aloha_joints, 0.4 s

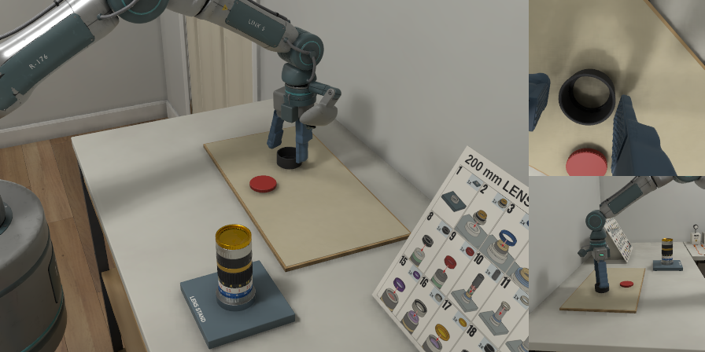R joints -5 55 68 -3 56 163, 726 56 45, 1 -4 -100, 41 -91 4, 68. Torso joints 163. Base. Camera 172 -1038 757, 33 78 -53, 92 -40 0
[-0.094, 0.967, 1.179, -0.048, 0.985, 2.842, 0.75, 0.163, 0.000, 0.000, 0.000]

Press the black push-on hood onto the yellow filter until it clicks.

[-0.093, 0.981, 1.179, -0.049, 0.968, 2.842, 0.75, 0.163, 0.000, 0.000, 0.000]
